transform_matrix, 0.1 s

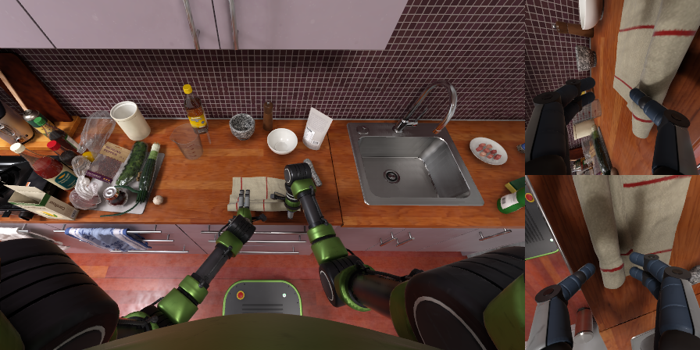R 470 -117 930, 25 -2 -97, 96 -9 25, 48, tips 0 -33 145, 12 32 147, -12 32 147. L 484 70 956, 91 0 -40, -40 -1 -91, 49, tips 0 33 145, 12 -32 147, -12 -32 146. Base. Head 0 60. Camera 99 0 1829, 50 0 -87, 0 -100 0
right matrix: 0.090 0.965 0.247 0.470 0.996 -0.088 -0.019 -0.117 0.003 0.248 -0.969 0.930; gripper: 0.048; thumb: 0.000 -0.033 0.145; index: 0.012 0.032 0.147; middle: -0.012 0.032 0.147
left matrix: 0.007 -0.404 0.915 0.484 -1.000 -0.006 0.005 0.070 0.003 -0.915 -0.404 0.956; gripper: 0.049; thumb: 0.000 0.033 0.145; index: 0.012 -0.032 0.147; middle: -0.012 -0.032 0.146
base: 0.000 0.000 0.000
head: -0.001 1.050

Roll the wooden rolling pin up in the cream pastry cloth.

right matrix: 0.080 0.925 0.371 0.470 0.997 -0.077 -0.024 -0.117 0.006 0.372 -0.928 0.944
left matrix: 0.007 -0.404 0.915 0.484 -1.000 -0.005 0.005 0.070 0.003 -0.915 -0.404 0.956; gripper: 0.051; thumb: 0.000 0.035 0.146; index: 0.012 -0.033 0.147; middle: -0.012 -0.032 0.147
head: 0.001 1.049
